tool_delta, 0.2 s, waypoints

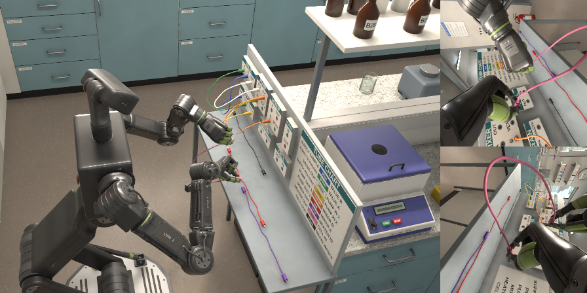R 151 1249 1263, 79 61 6, -9 2 100, 2, tips 15 34 124, 16 57 125, 7 45 63, -10 43 56, -22 42 51. L 116 1155 1369, 69 61 38, -47 -2 88, 1, tips 15 -35 125, 16 -58 125, 7 -45 63, -10 -42 56, -22 -42 51. Base. Camera 1373, 5 66 75, 100 -7 0

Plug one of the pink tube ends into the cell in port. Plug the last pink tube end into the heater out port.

R481525532489501493498t502512496i501489496m500499500r500500500l500500500 L481481519511502507499t502486496i502513495m500500500r500500500l501501501 B500500500
